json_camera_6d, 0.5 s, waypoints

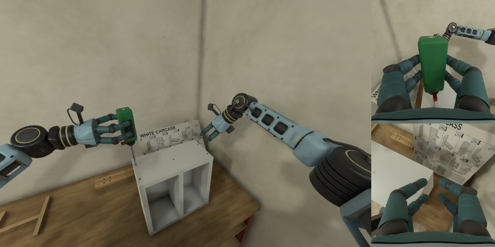R 96 52 641, -51 55 66, 55 -37 75, 20, tips 18 -18 131, 19 18 131, -19 18 131, -19 -19 131. L -195 7 460, 89 -19 42, 46 41 -78, 35, tips 19 24 129, 19 -27 131, -19 -26 131, -19 25 131. Base. Head -1 27. Camera 682, 0 -89 -45
{"right": {"position": [0.096, 0.052, 0.641], "rotation": [-0.658, -0.744, 0.112, 0.550, -0.374, 0.747], "gripper": 0.020, "thumb": [0.018, -0.018, 0.131], "index": [0.019, 0.018, 0.131], "middle": [-0.019, 0.018, 0.131], "ring": [-0.019, -0.019, 0.131]}, "left": {"position": [-0.195, 0.007, 0.460], "rotation": [0.029, -0.892, -0.451, 0.463, 0.412, -0.785], "gripper": 0.035, "thumb": [0.019, 0.024, 0.129], "index": [0.019, -0.027, 0.131], "middle": [-0.019, -0.026, 0.131], "ring": [-0.019, 0.025, 0.131]}, "base": [0.000, 0.000, 0.000], "head": [-0.013, 0.464]}

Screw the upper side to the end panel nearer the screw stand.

{"right": {"position": [0.095, 0.052, 0.643], "rotation": [-0.658, -0.744, 0.113, 0.550, -0.373, 0.747], "gripper": 0.019, "thumb": [0.018, -0.018, 0.132], "index": [0.019, 0.018, 0.131], "middle": [-0.019, 0.018, 0.131], "ring": [-0.019, -0.018, 0.131]}, "left": {"position": [-0.195, 0.017, 0.467], "rotation": [0.041, -0.893, -0.448, 0.452, 0.417, -0.789], "gripper": 0.020, "thumb": [0.019, -0.016, 0.105], "index": [0.017, 0.030, 0.083], "middle": [-0.021, 0.030, 0.083], "ring": [-0.021, -0.030, 0.084]}, "base": [0.000, 0.000, 0.000], "head": [-0.012, 0.464]}
